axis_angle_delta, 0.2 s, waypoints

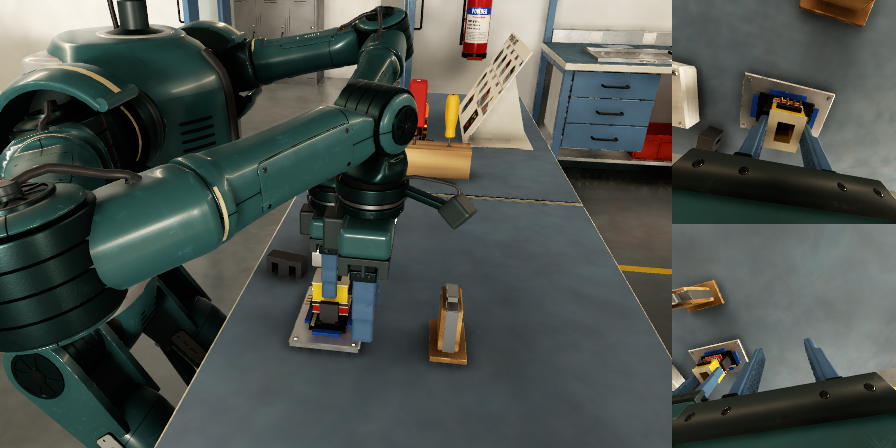R 378 -260 159, -1 0 -100, -1 -100 0, 55. L 311 -55 69, -1 0 -100, 0 -100 0, 42. Base. Camera 419 -772 505, -13 89 -43, 99 15 1

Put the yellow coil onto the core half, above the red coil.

right position: 0.0 0.0 0.0; gripper: 5.6
left position: 0.0 0.0 -0.5; gripper: 3.3
base: 0.0 0.0 0.0
